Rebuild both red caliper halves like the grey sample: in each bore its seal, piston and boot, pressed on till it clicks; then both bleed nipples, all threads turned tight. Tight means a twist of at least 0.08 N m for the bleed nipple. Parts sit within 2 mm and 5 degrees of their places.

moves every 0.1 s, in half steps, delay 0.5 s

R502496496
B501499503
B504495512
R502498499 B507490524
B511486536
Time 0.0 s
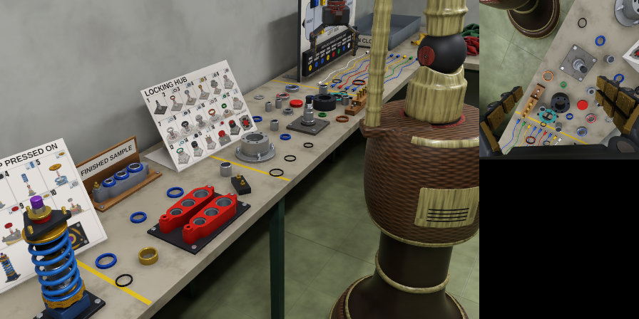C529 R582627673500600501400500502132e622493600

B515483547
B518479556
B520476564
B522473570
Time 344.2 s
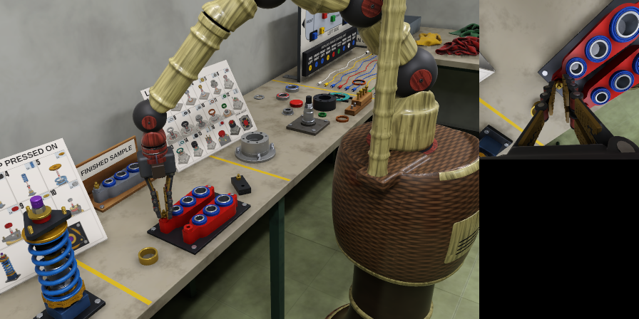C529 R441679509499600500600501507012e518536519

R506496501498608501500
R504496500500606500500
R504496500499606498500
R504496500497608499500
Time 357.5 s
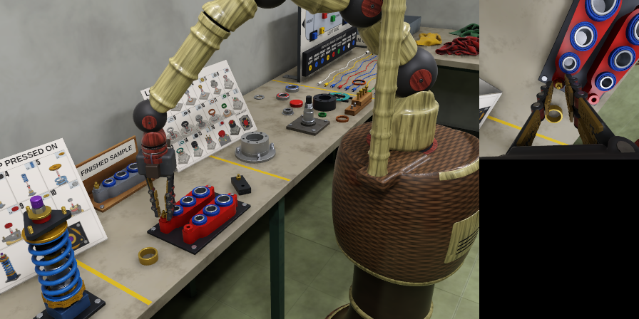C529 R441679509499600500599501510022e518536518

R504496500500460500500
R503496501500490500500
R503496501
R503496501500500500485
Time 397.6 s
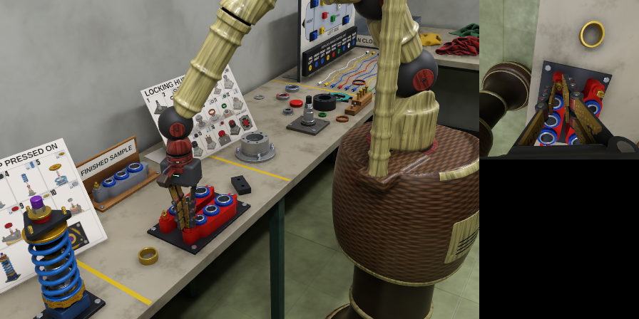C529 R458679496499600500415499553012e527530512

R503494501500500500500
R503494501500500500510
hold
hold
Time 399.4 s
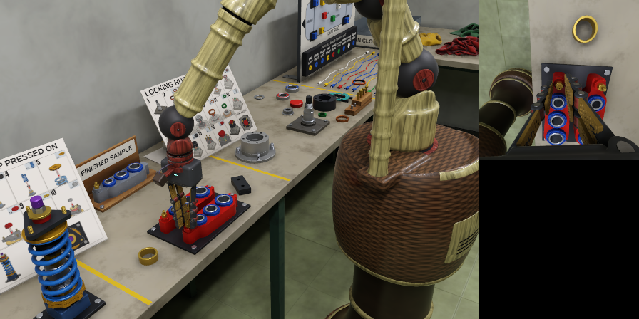C529 R458679496499600500405499531023e527530512

R504496500501394502500
R504498500501394502500
R502496499502394499500
R502496499502394499500
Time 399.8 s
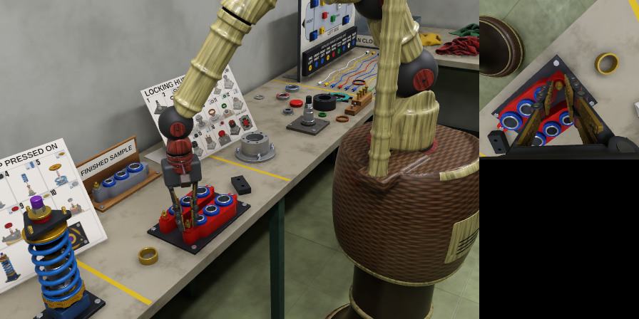C529 R459679496499600500412499453023e527530512

R503496501500392500500
R503496501500392500500
R503496501501394502500
R503496501501394502500
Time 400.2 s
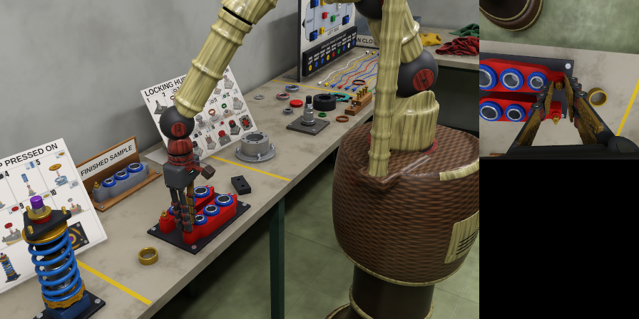C529 R459679496498600500472500404022e527530512

R503496501502394499500
R502496499502394499500
R502498499500394500500
R503496501500394500500
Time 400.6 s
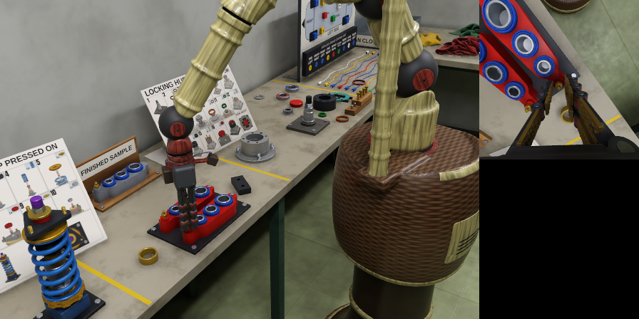C529 R459679496499600500550500414022e527529512

R504496500501394502500
R504496500501394502500
R503496501500394500500
R501496502500402500500
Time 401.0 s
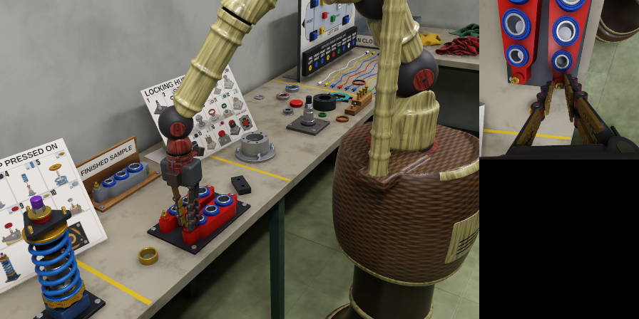C529 R459679496499600500597501476023e527530512

R503496501500438500500
hold
R502496499
R502496499501500502485
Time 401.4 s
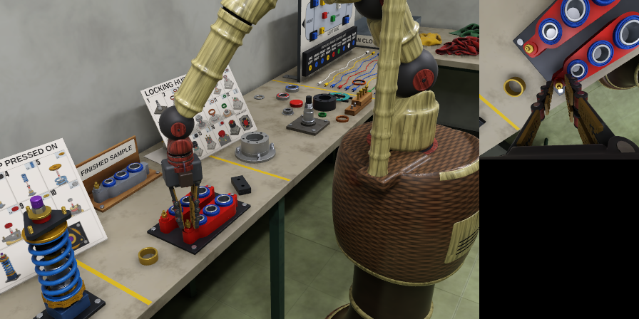C529 R459679496499600500585501553023e527529512

hold
R504498500500500500500
hold
R503496501
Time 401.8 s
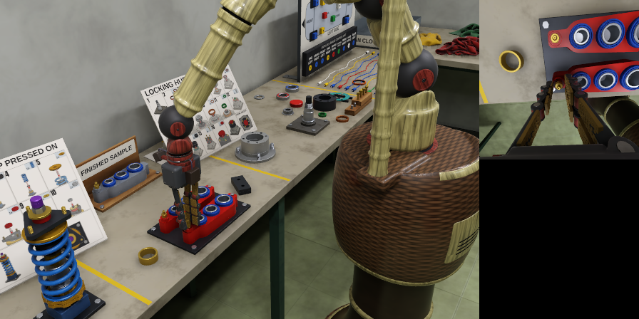C529 R459679497499600500560501580023e527529512

hold
hold
hold
R503496501500500500494
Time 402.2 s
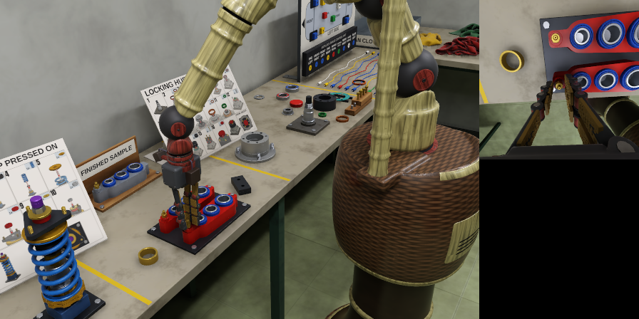C529 R459679496499600500559501580022e527530512

hold
R503496501500508500500
R503496501500544500500
R503496501500584500500
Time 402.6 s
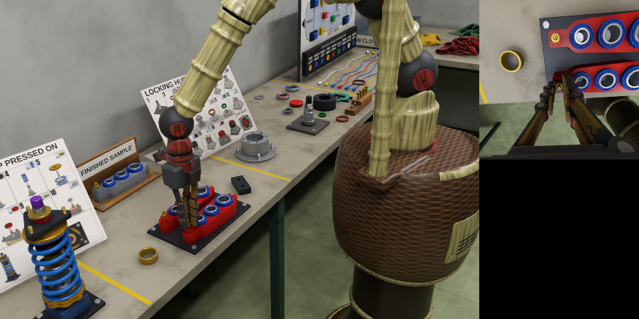C529 R459679496499600500560501580013e527529512

R503496501500602500500
R503496501500606500500
R503496501500606500500
R504496500498606501500
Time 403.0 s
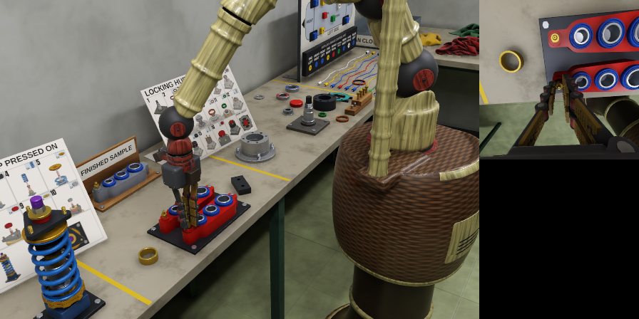C529 R459679496499600500565501576012e527530512

R504496500498606501500
R504496500500606500500
R504496500500606500500
R504496500500608500500
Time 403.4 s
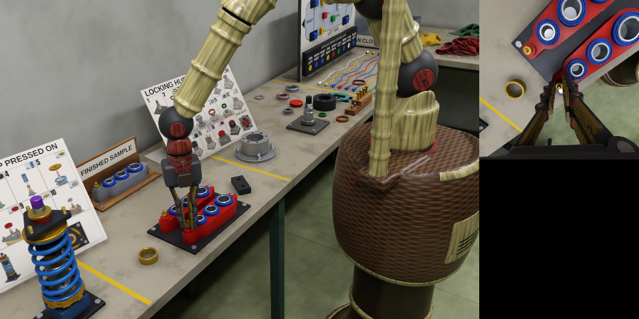C529 R459679496499600500599501511012e527530512

R504494500498608501500
R504494500498606501500
R504494500497606499500
R503494498499606498500
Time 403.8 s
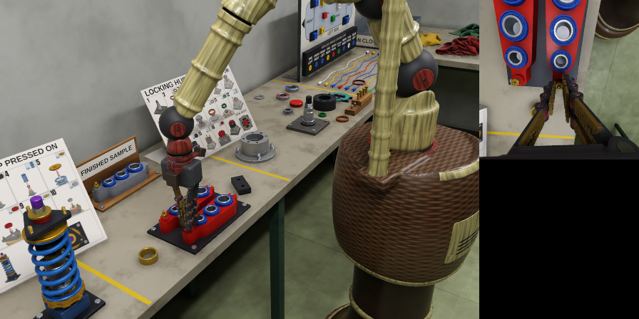C529 R458679496499600500577501436012e527530512

R503494498500606500500
R503494498498606501500
R503494498498606501500
R503494498498606501500
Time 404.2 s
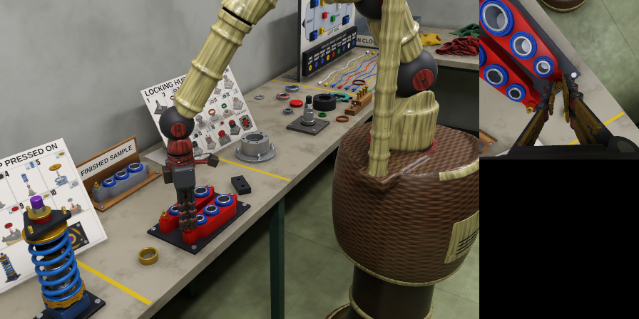C529 R458679496498600500507500400012e527529512

R503494498498606501500
R503494498498606501500
R503494498498606501500
R502494499498606501500
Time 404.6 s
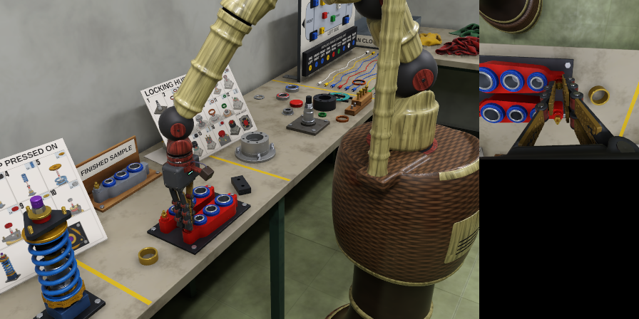C529 R458679497499600500434499425012e527530512

R502494499498608501500
R502494499498608501500
R502494499498606501500
R502494499498598501500
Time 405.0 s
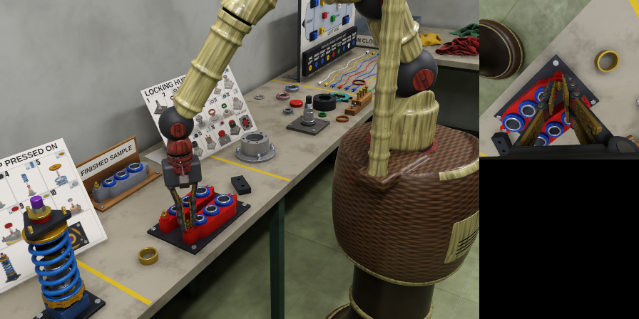C529 R459679497499600501400499495012e527530512

R502494499498562501500
hold
hold
R502494499500500500500
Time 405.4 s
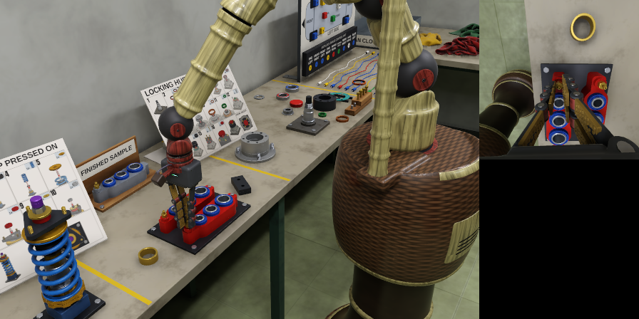C529 R459679496499600500428499569012e527530512

Re485496495
hold
hold
R502494499501500502510
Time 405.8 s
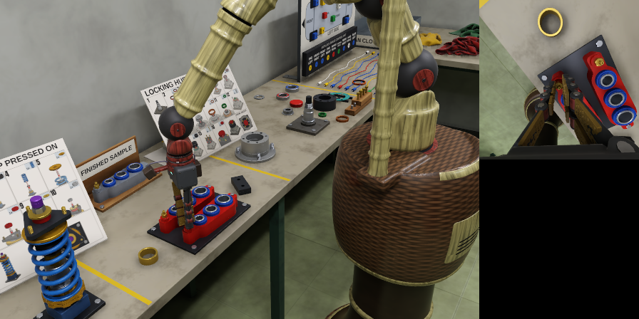C529 R459679496499600500458500591012e527530512

hold
hold
hold
hold
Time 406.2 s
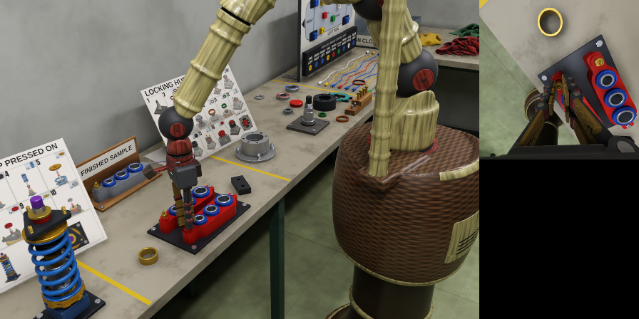C529 R459679496499600500458500591012e526529512

hold
R504498500500492500500
R503496501500454500500
R503496501500414500500
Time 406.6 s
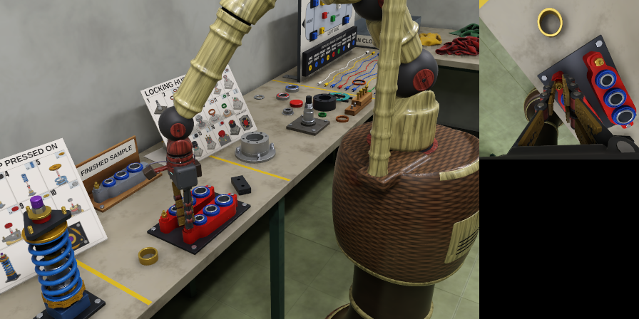C529 R458678496499600500458499591018e527529512

R503496501500396500500
R504496500500394500500
R503496501500392500500
R503496501502392499500
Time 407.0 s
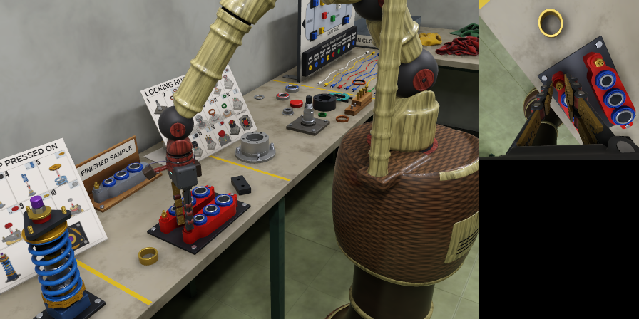C529 R458679496499600500452499588022e527529512

R502498499502392499500
R503496498500392500500
R504496500500392500500
R503496501500392500500
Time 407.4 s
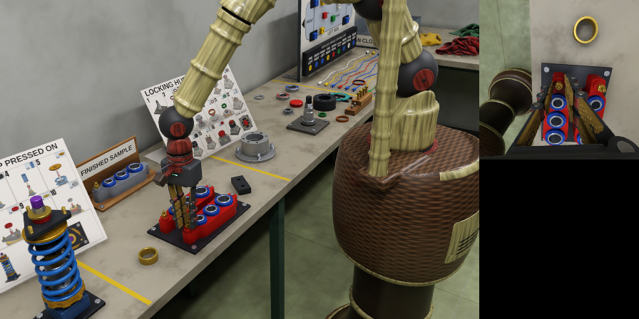C529 R459679496499600500404499529022e527529512

R503496501500392500500
R503496501501392502500
R504496500501392502500
R504496500502392499500
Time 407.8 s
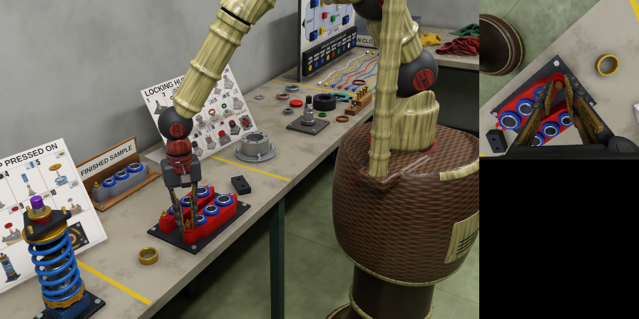C529 R459679496499600500413499451022e527529512

R503496501502392499500
R502498499500392500500
R503498501500392500500
R503496501500392500500
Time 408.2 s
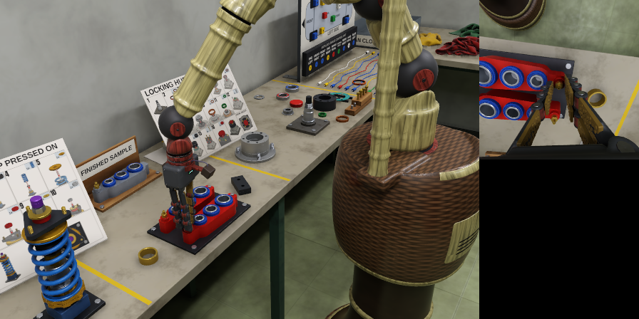C529 R459679496498600500476500403022e527529512

R503496501501392502500
R503496501501392502500
R502496499502392499500
R502496499502394499500
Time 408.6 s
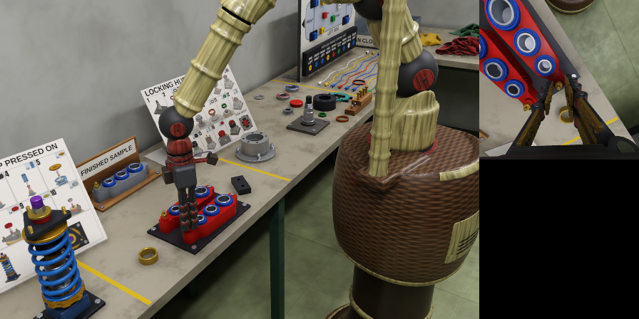C529 R459679496499600500555500416022e527529512

R503496501500392500500
R503496501500392500500
R503496501501392502500
R503496498501400502500
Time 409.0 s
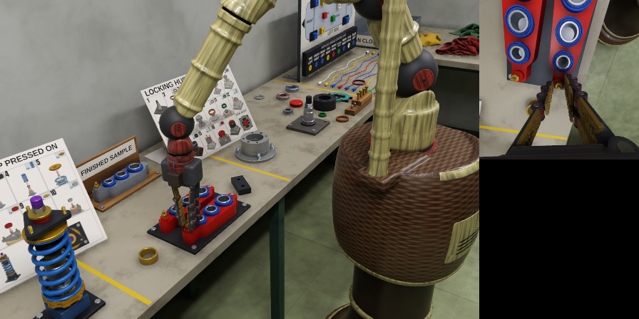C529 R459679497499600500598501482022e527529512

R502496499500438500500
R503496501500478500500
hold
R503496501500500500485
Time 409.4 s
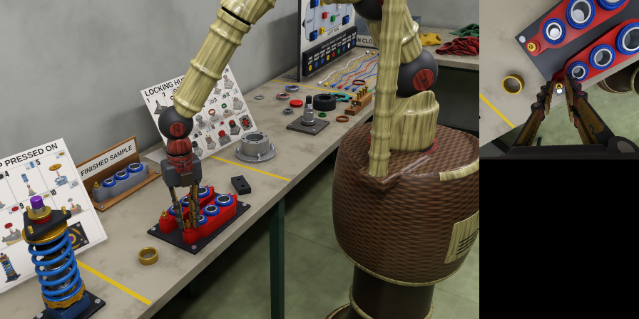C529 R459679497499600500581501559022e527529512

R502496499
hold
hold
hold
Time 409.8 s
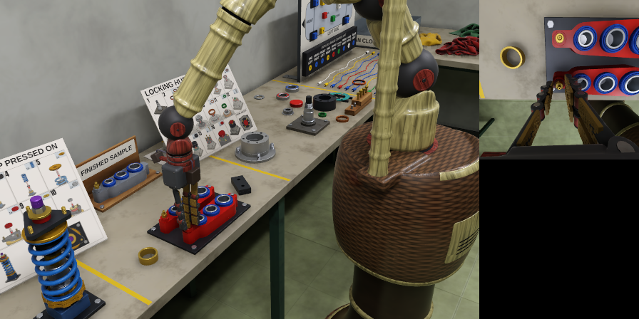C529 R459679497499600500553501585022e527529512

hold
hold
hold
hold
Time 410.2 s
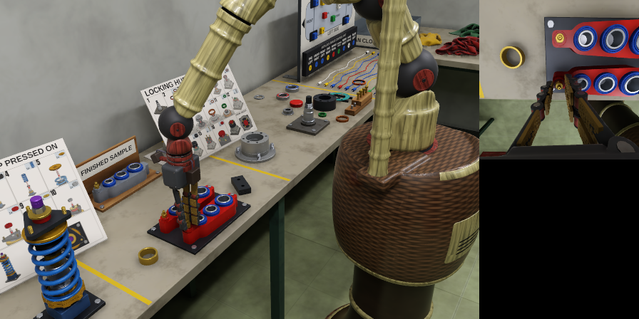C529 R458679496499600500553500585021e527529512

hold
R503496501500508500500
R503496501500544500500
R503496501498584501500
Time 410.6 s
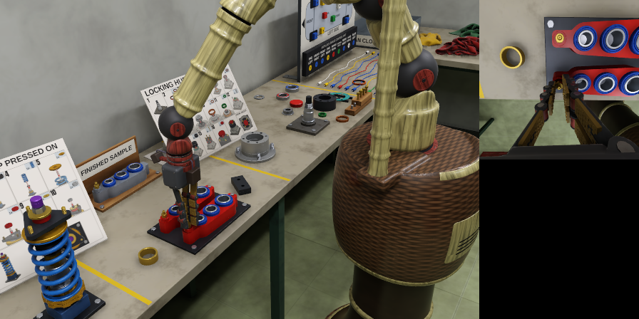C529 R459679496499600500553500585013e527529512

R504496500498604501500
R504496500500606500500
R504496500500606500500
R504496500500608500500
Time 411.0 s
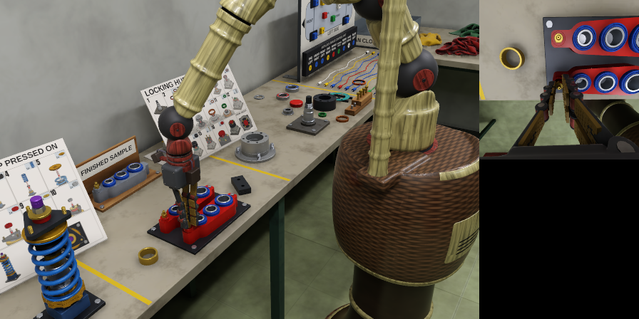C529 R458679496499600500564501577012e527529512

R504496500500608500504
R504496500498606501500
R504496500498606501500
R504496500498606501500
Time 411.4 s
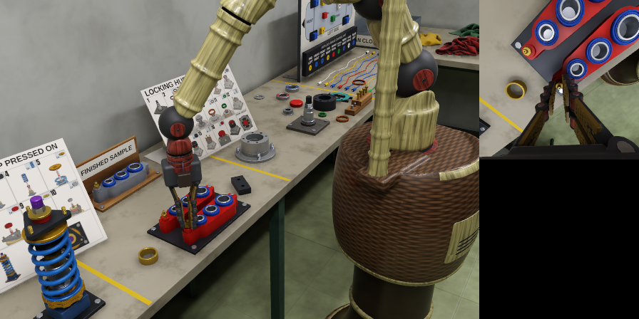C529 R458679496499600500600501509012e527529512

R504496500498608501500
R503496498497608499500
R503496498497606499500
R503496498498606501500
